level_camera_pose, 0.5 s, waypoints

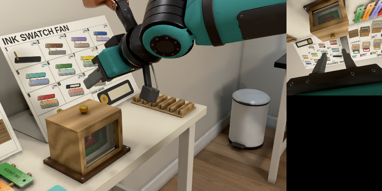R -93 230 648, -60 59 54, -67 1 -74, 45. Camera 1247, 0 38 92, 100 1 0
R477558412440559554433501426045

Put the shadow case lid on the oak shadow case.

done
